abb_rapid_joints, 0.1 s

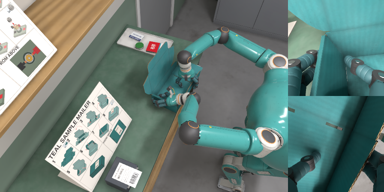R joints 123 47 -72 89 -75 102 53, 502 -61 26, -18 -4 -98, -94 -29 19, 54, tips 0 -36 145, 12 35 146, -12 35 147. L joints 136 57 -110 120 -149 72 8, 637 96 25, 87 -1 -49, -15 -96 -25, 25, tips 0 23 145, 12 -21 146, -12 -16 145. Torso joints 303. Base. Camera 338 827 1199, 26 -51 -82, -91 -41 -4
T_ROB_R: MoveAbsJ [122.7,47.4,-71.6,88.5,-74.7,101.6,53.3], vmax, fine, tool0;
T_ROB_R: g_MoveTo 53.7;
T_ROB_R: Set_thumb [0.0,-36.0,145.1];
T_ROB_R: Set_index [11.5,34.9,146.3];
T_ROB_R: Set_middle [-11.5,34.6,146.9];
T_ROB_L: MoveAbsJ [136.4,57.3,-110.1,119.8,-149.2,72.4,7.6], vmax, fine, tool0;
T_ROB_L: g_MoveTo 24.7;
T_ROB_L: Set_thumb [0.0,23.3,145.3];
T_ROB_L: Set_index [11.5,-21.2,146.3];
T_ROB_L: Set_middle [-11.5,-15.9,144.9];
Set_torso [302.8];
Set_base [0.0,0.0,0.0];

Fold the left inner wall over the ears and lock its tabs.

T_ROB_R: MoveAbsJ [121.8,46.5,-72.5,87.0,-74.4,102.1,52.7], vmax, fine, tool0;
T_ROB_R: g_MoveTo 52.5;
T_ROB_R: Set_thumb [0.0,-37.0,147.1];
T_ROB_R: Set_index [11.5,30.2,145.5];
T_ROB_R: Set_middle [-11.5,35.0,146.9];
T_ROB_L: MoveAbsJ [132.9,58.5,-111.7,121.7,-160.0,72.7,11.5], vmax, fine, tool0;
T_ROB_L: g_MoveTo 10.0;
T_ROB_L: Set_thumb [0.0,23.1,145.4];
T_ROB_L: Set_index [11.5,-9.8,142.3];
T_ROB_L: Set_middle [-11.5,-8.5,142.0];
Set_base [-0.1,0.1,0.0];
